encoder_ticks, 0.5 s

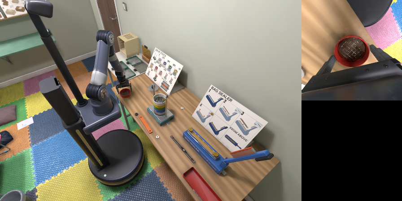R joints -37 48 115 -2 17 152, 320 192 40, 1 -1 -100, -92 39 -1, 110. Torso joints 535. Base. Camera -30 -898 1051, 34 60 -72, 83 -55 -6
1630,2599,3351,2027,2241,3773,110,535,0,0,2048

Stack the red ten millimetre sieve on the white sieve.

1630,2634,3343,2022,2216,3777,110,535,0,0,2048
